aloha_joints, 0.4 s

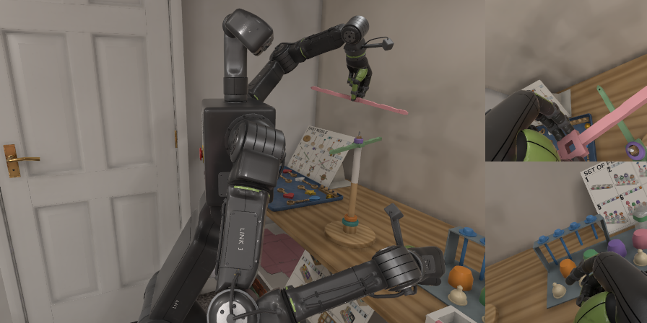R joints -18 29 23 121 81 -57 24, 395 -250 973, 19 85 -49, 98 -19 4, 47, tips 15 4 125, 16 89 126, 6 43 74, -10 40 66, -21 39 60. L joints 135 29 -100 91 94 -114 87, 454 190 1306, -14 9 -99, -77 -63 5, 26, tips 17 -24 125, 21 -66 125, 4 -65 124, -10 -40 66, -21 -39 60. Torso joints 474. Base. Camera -79 -857 1383, 13 95 -27, 99 -14 0
[2.361, 0.513, -1.753, 1.583, 1.647, -1.985, 1.512, 0.27, 0.017, -0.024, 0.125, 0.021, -0.066, 0.125, 0.004, -0.065, 0.124, -0.010, -0.040, 0.066, -0.021, -0.039, 0.060, -0.306, 0.508, 0.400, 2.110, 1.406, -0.997, 0.411, 0.49, 0.015, 0.004, 0.125, 0.016, 0.089, 0.126, 0.006, 0.043, 0.074, -0.010, 0.040, 0.066, -0.021, 0.039, 0.060, 0.474, 0.000, 0.000, 0.000]

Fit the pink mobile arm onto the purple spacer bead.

[2.358, 0.503, -1.753, 1.576, 1.647, -1.984, 1.513, 0.12, 0.018, -0.049, 0.118, 0.020, -0.053, 0.122, 0.005, -0.053, 0.119, -0.010, -0.040, 0.066, -0.021, -0.039, 0.060, -0.303, 0.510, 0.401, 2.102, 1.412, -0.998, 0.406, 0.49, 0.016, 0.004, 0.125, 0.015, 0.089, 0.126, 0.006, 0.043, 0.074, -0.010, 0.040, 0.065, -0.021, 0.039, 0.060, 0.475, 0.000, 0.000, 0.000]
